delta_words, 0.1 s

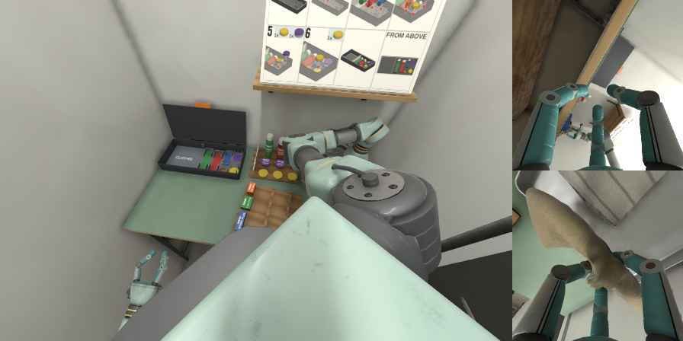R 396 635 473, -1 100 -4, 99 1 14, 15, tips 0 -10 147, 28 12 145, 4 6 144. L -362 726 157, 12 0 99, -87 -49 10, 33, tips 0 25 147, 21 -12 147, -22 -12 147. Base. Head -42 52. Camera 1538, 0 79 61, 100 0 0

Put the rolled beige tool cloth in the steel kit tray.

R right 2 down 8 away 14 tipaway 0 open 6t500528481i470486484m526478472 L right 0 tipaway 0 open 1t500500500i500500500m500500500 B500500500
